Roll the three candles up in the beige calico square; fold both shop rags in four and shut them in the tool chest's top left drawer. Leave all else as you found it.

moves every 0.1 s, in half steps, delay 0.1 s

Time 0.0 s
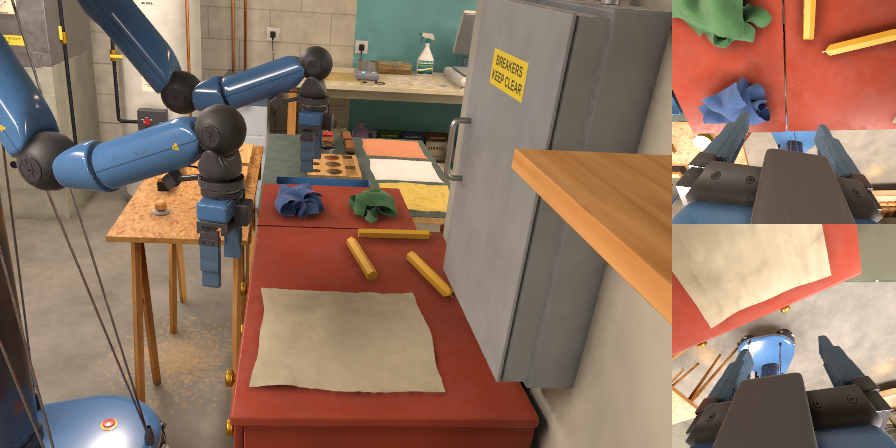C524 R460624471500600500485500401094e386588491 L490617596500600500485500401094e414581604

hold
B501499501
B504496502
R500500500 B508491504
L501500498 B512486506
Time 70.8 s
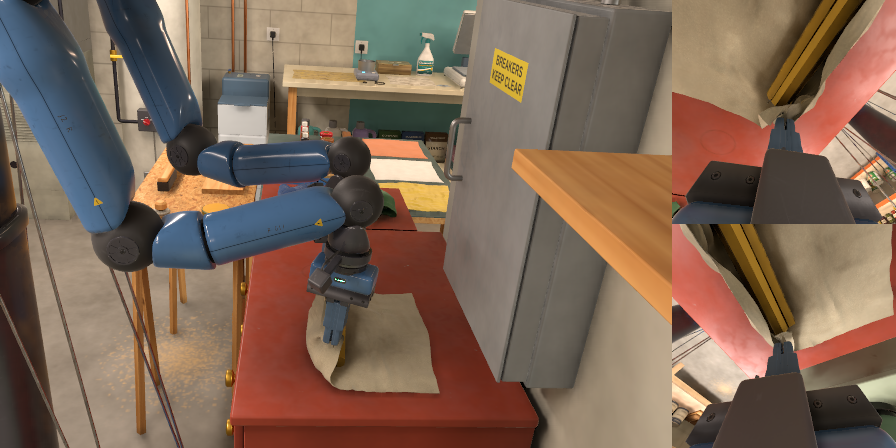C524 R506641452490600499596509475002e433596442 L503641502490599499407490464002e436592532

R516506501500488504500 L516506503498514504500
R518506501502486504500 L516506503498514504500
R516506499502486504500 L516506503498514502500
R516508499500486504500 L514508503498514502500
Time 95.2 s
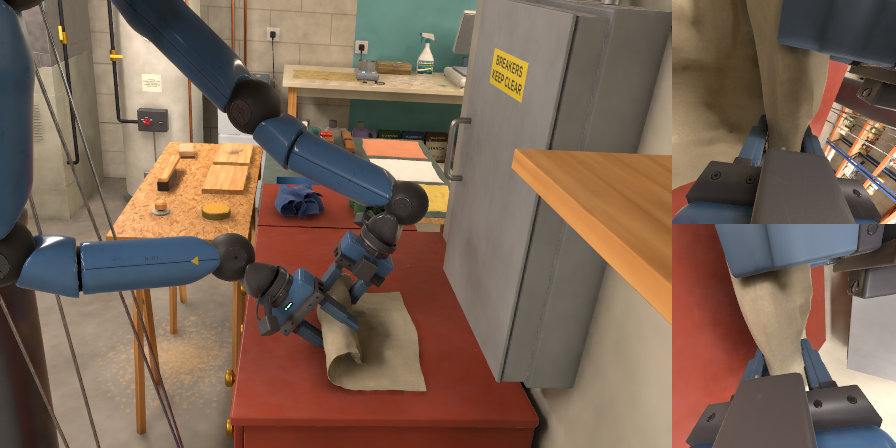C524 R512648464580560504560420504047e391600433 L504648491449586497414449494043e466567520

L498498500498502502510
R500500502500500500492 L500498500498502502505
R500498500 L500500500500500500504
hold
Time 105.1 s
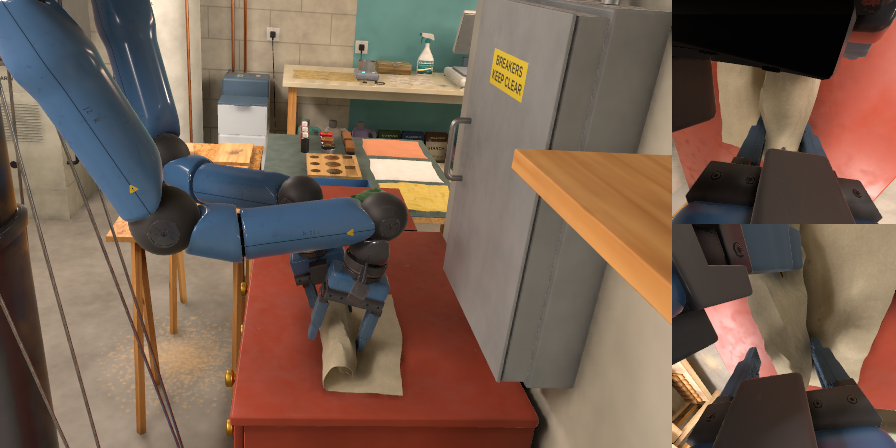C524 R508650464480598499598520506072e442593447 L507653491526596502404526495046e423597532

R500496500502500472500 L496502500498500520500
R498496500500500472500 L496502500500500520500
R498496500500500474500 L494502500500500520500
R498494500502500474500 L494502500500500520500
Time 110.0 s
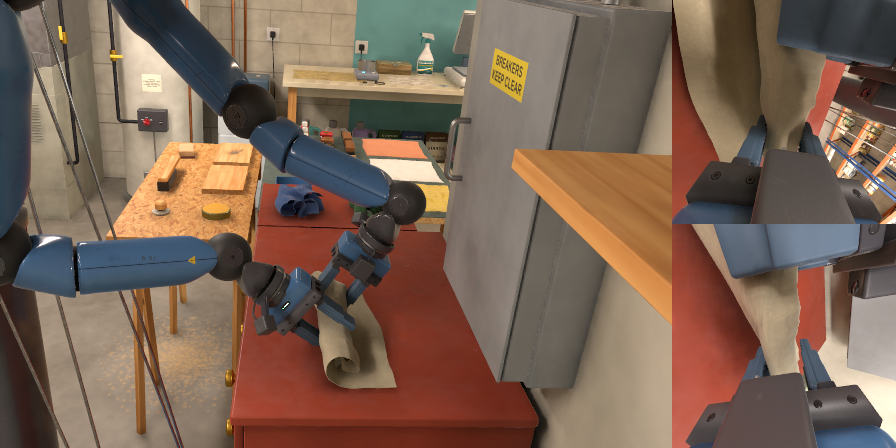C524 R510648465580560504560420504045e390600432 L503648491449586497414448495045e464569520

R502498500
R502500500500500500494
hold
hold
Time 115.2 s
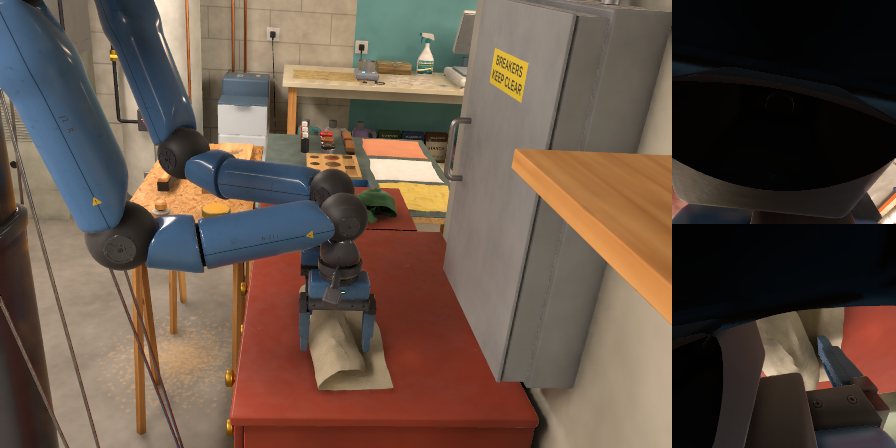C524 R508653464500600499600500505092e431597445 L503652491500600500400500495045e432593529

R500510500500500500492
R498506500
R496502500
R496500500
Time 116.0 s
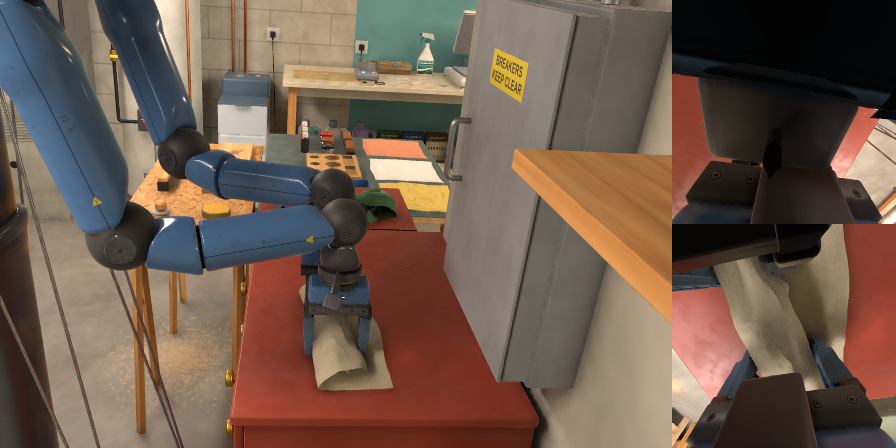C524 R508655464500600499600500505076e430597445 L503652491500600500400500495045e432593529

R496500500
R496500500500500500492
R496500498
R498500500500500500493
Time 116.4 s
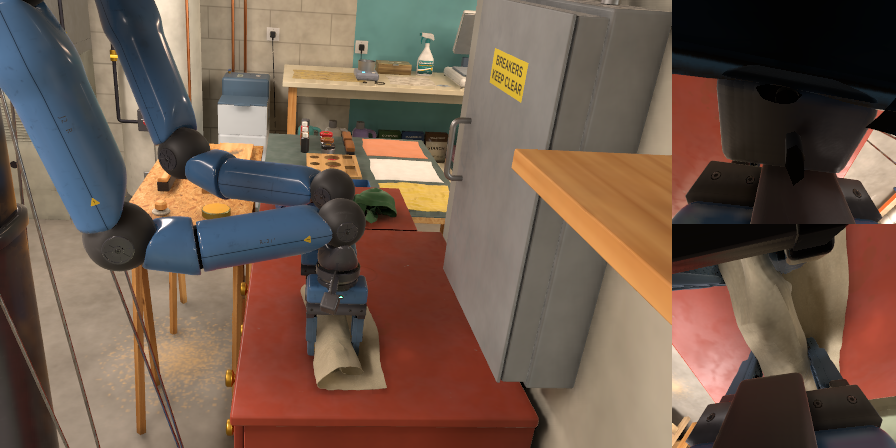C524 R507655464500600499600500505060e429598445 L503652491500600500400500495045e432593529

R496500500
R496500500500500500493
hold
R498500500500500500492
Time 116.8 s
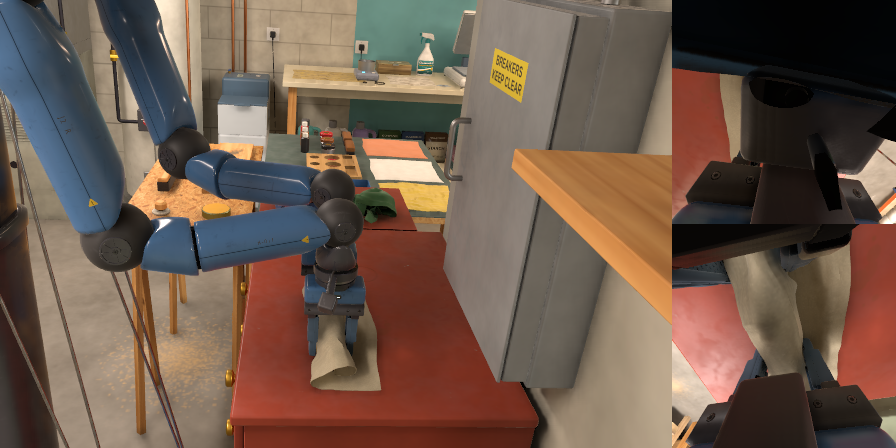C524 R506655464500600499600500506049e428598445 L503652491500600500400500494045e432593529

R498500500
R498502500500500500492
hold
hold
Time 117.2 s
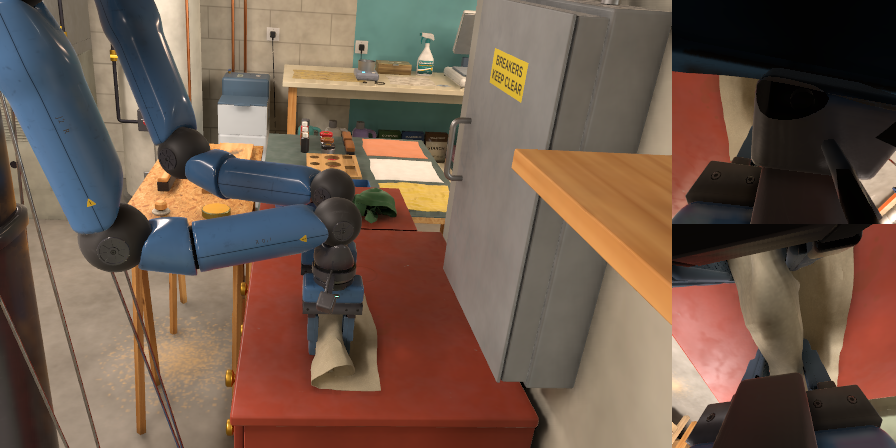C524 R505655464500600499600500506045e428598444 L503652491500600500400500494045e432593529

R500504500500502500504
hold
hold
hold
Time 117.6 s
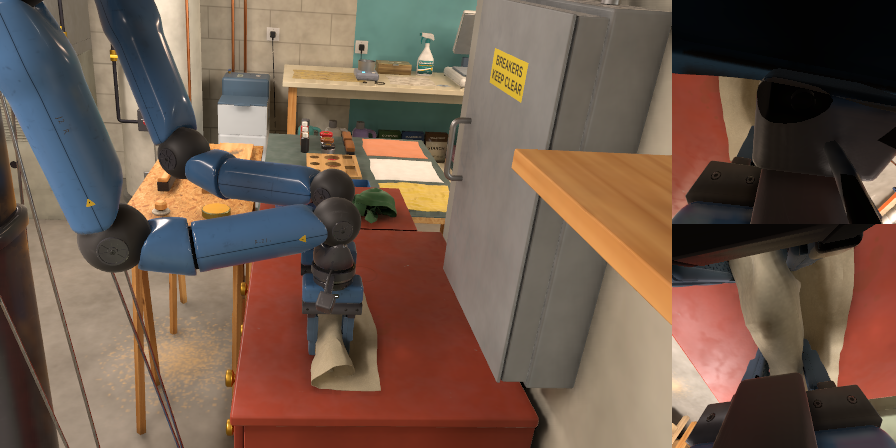C524 R505655464501600499600499506045e427598444 L503652491500600500400500494045e432593529

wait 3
L500500500
hold
L500500500500500500500
hold
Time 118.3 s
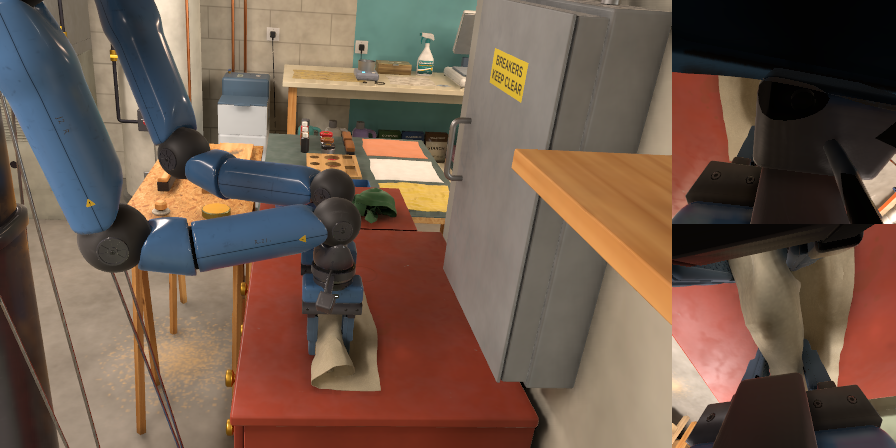C524 R505655464501600499600500506045e427598444 L503652491500600500400500494045e432593529

hold
hold
R500502500500502500492 L500502500500500502490
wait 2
R500502500500500502490 L500502500500500500510
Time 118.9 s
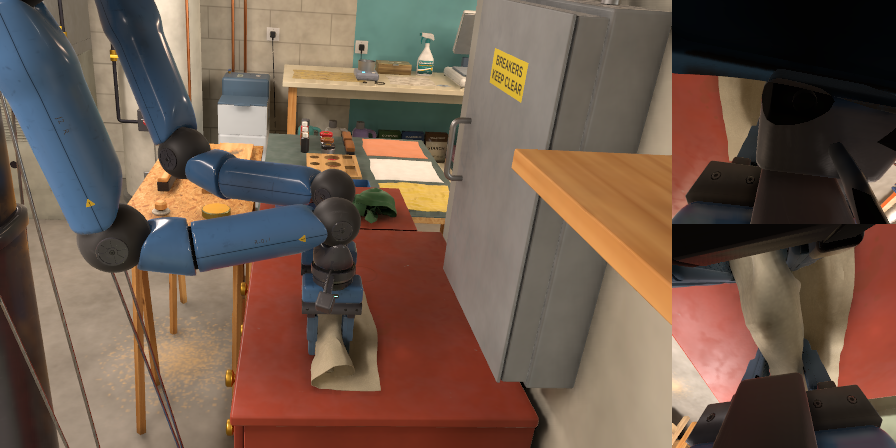C524 R505655464501600499600499506045e427598444 L503652491500600500400500494045e433593529

L500502500500500500508
R500502500502502500500
hold
hold
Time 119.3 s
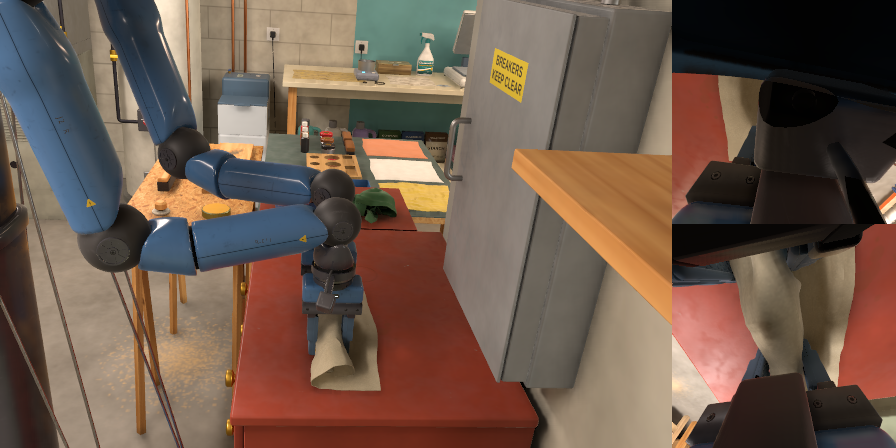C524 R505655464501600500600499506044e427598444 L503653491500600500400500494052e432593529

hold
L500498500500500500497
hold
hold
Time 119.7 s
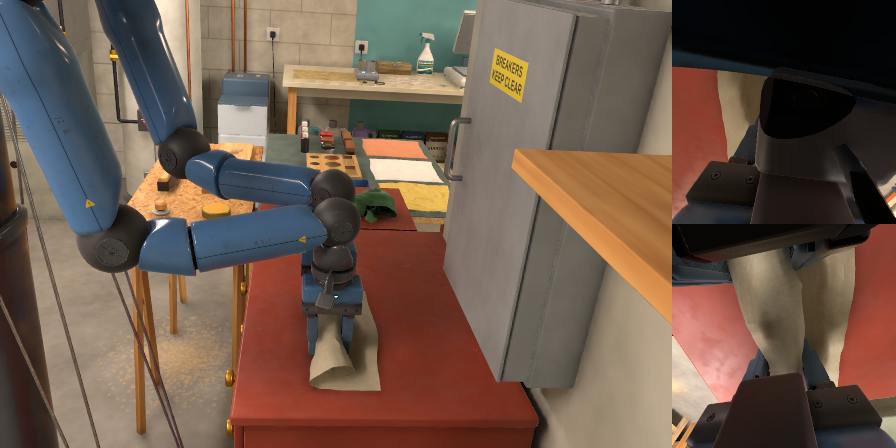C524 R505655464501600500600499506044e427598444 L503652491500600500400500494050e432593529

L500500500500500500510
hold
hold
hold
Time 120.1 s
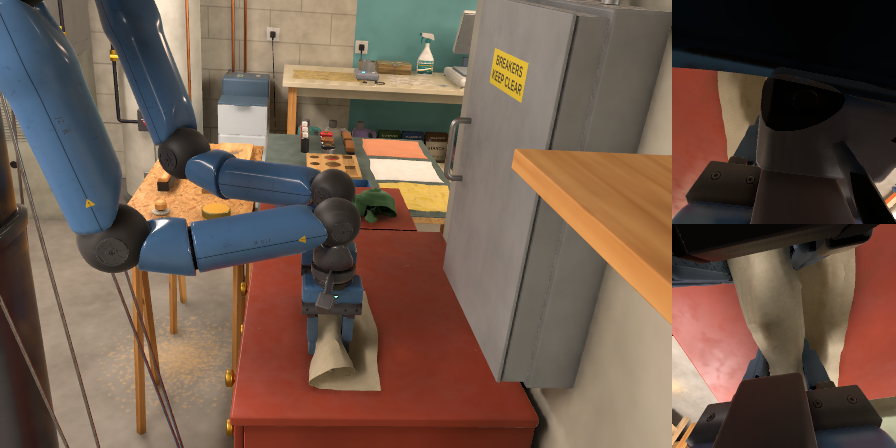C524 R505655464501600500600499506044e427598444 L503652491500600500400500494050e432593529

hold
hold
R500502500 L500500500500500500507
R500502500498500502500
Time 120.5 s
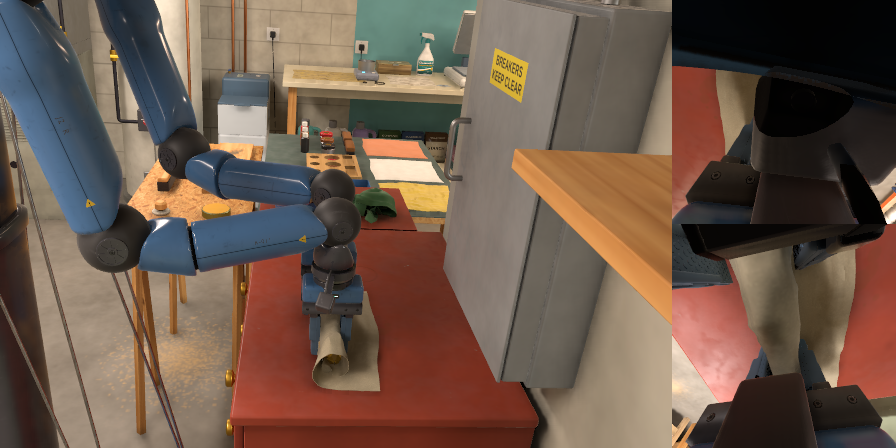C524 R505655464501600500600499506038e427598444 L503652491500600500400500494066e432593529

R500500498498500504496 L502498500500500498505
R500500500501500508500 L502494500502500494500
R500500500499500514500 L504492500501500488500
R500498500499500518500 L504490500501500486500
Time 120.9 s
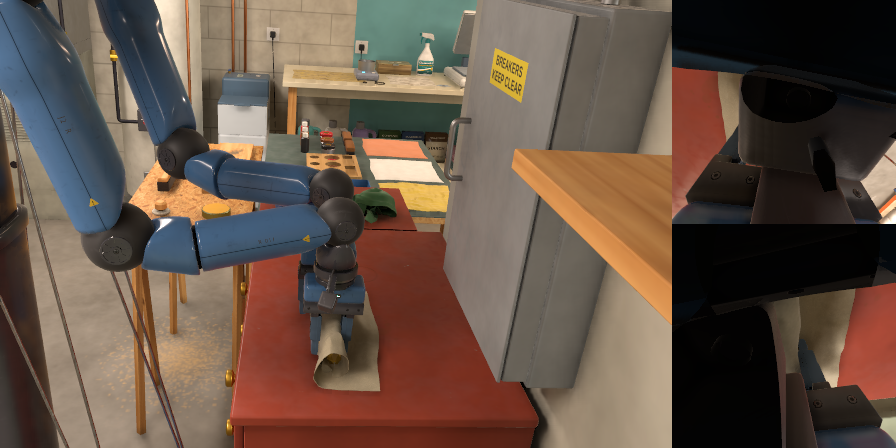C524 R505655464497600500600503506038e429598445 L503652491502600500400502494072e432593529

R500496500500500520500 L504488500501500484503
R500496500500500520500 L504488500501500482500
R500494500498500520500 L504488500500500480500
R500494500498500520500 L502486502502500480500
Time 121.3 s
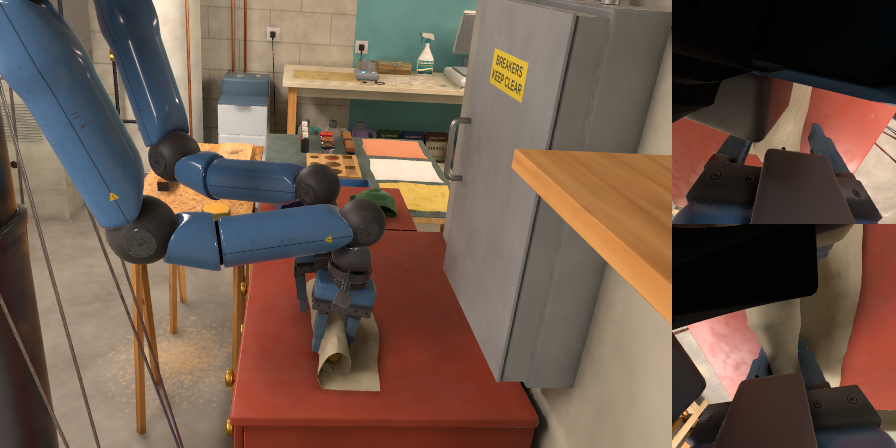C524 R505654464483599499598517506037e437595446 L504650491514599501401514494075e427596531

R500492500499500518500 L502486500500500480500
R500492500499500518500 L502488500500500480500
R500492500500500520500 L502488500502500480495
R500492500500500520500 L502488500502500480500
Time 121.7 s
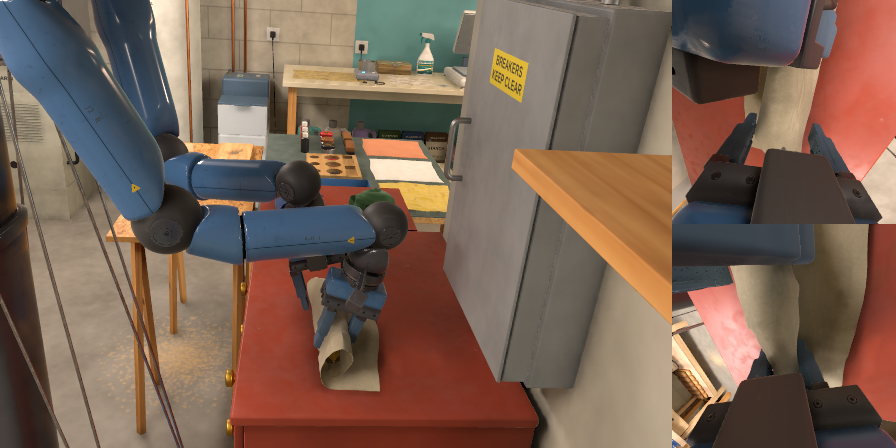C524 R505653464467594498594533505034e448589448 L505646491531595502405531495075e419598534

R500492500500500520497 L502490500501500482492
R500492500499500518500 L502492500501500482500
R500492500499500516496 L500494500501500484494
R500494500499500512509 L502494500501500488500
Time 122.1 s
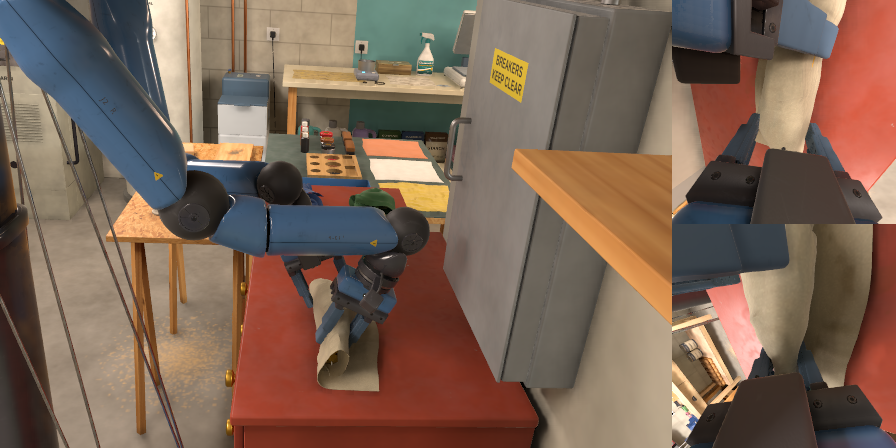C524 R505651464454589497589546505034e455585449 L505645491543590503410543495067e415599535

R500496500499500508500 L500496500
L500498500500500498500
L500498500
hold
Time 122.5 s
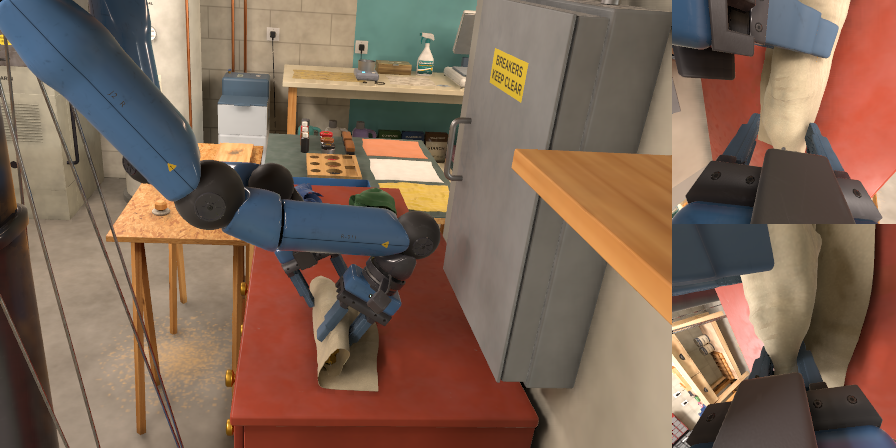C524 R505650464448586497585552505033e459582450 L505644491548588503412548495066e413599536

hold
L500500500500500504503
L500500500499500508513
L500502500499500514500
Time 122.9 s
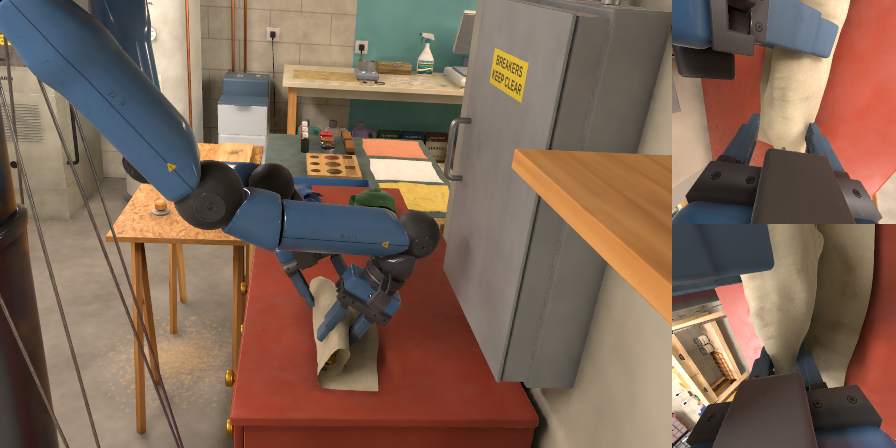C524 R505650464449586497586552505033e459582450 L505644491547588503412547495066e413599536

L498502500500500520516
L498502500498500522500
L500502500498500524505
L500504500498500524500
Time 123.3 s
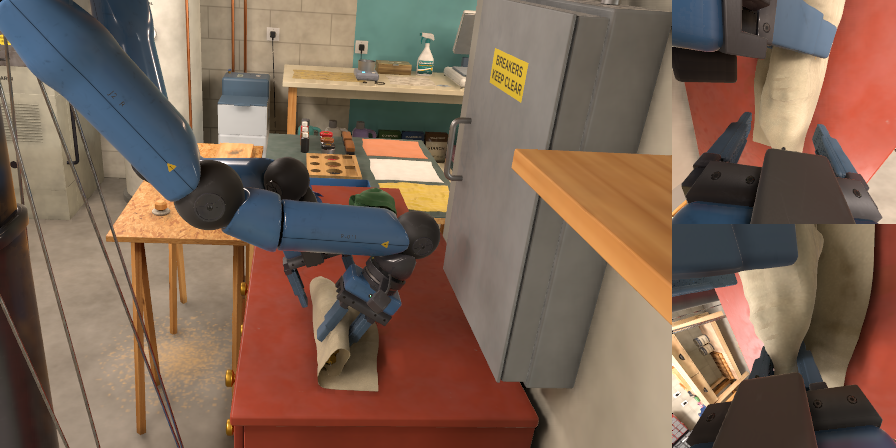C524 R505651464449586497586552505033e459582450 L505644491535594502406535495088e418598534

L498506500498502524500
L498510500500500524500
L498510500500500524500
L498510500498500522500
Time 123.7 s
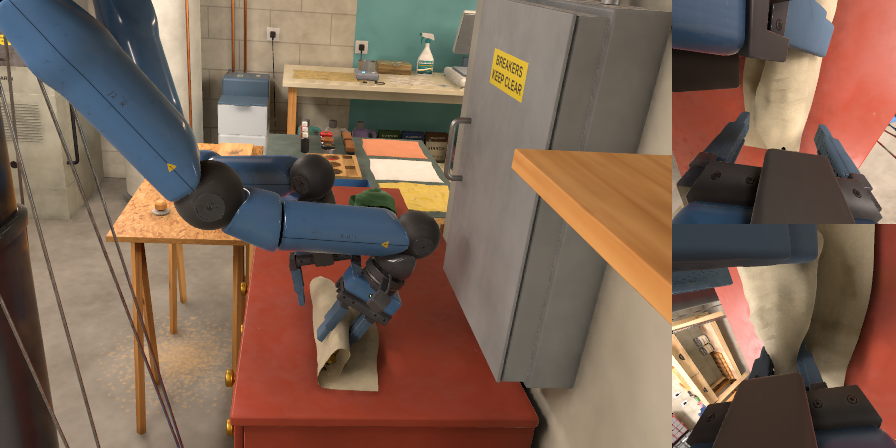C524 R505650464449586497586552505033e459582450 L505646491515599501401515495094e429595530

L500512500498500520500
L498514500499500516500
L498516500501500508500
L498518500500500504500
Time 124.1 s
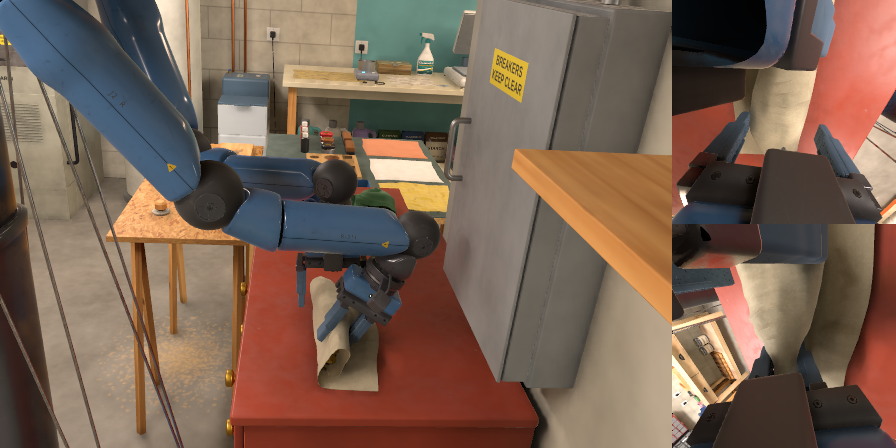C524 R506651464449586497586552505033e459582450 L505649491501600500400501495094e434592528

L500518500
L500518500
L500520500
L500514500
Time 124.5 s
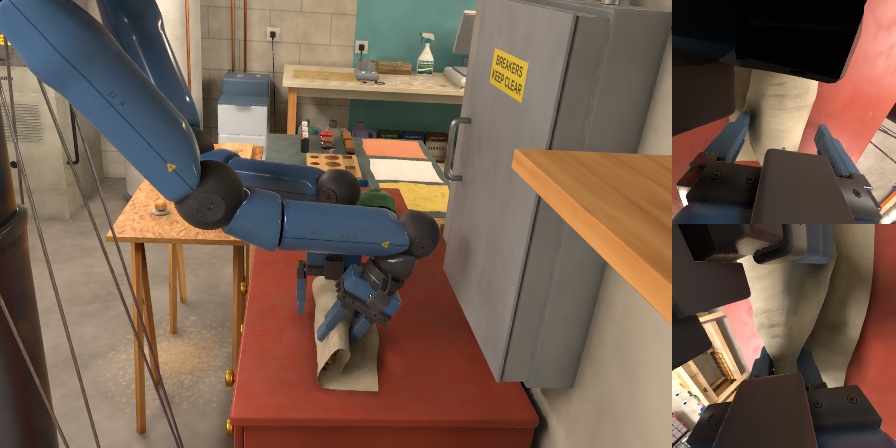C524 R505650464449586497586552505033e459582450 L505653491500600500400500495094e434592528

L500508500
hold
hold
hold
